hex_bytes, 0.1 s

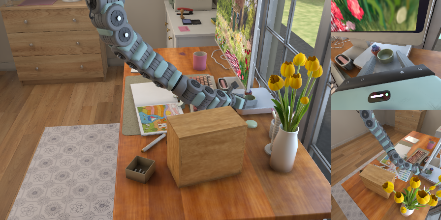R 379 781 1379, 71 34 62, 66 0 -75, 71. Base. Camera 838, -1 52 86, 100 1 0

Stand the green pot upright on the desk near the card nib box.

80D7FF8358008008005B0800800800
